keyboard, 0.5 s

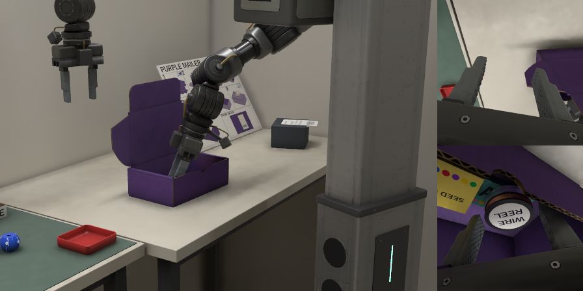R -107 495 1592, -37 93 -5, 16 1 -99, 65. L -329 281 1565, 1 100 0, 79 -1 61, 55. Base. Camera 540, 0 25 97, 100 0 0

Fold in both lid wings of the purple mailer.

R> d31 r87 w33 k2 q6 j2 L> d5 f17 s3 i9 q36 l14
